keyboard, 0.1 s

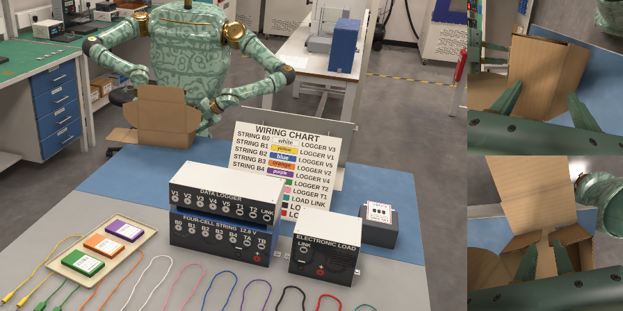R -351 816 1839, 5 100 -4, 14 3 99, 27. L -136 794 1801, -76 65 11, 64 76 -9, 75. Base. Camera 893, 2 46 89, 100 -5 0

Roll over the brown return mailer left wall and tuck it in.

R> z2 L> a5 f3 w1 k1 q1 l4 x7
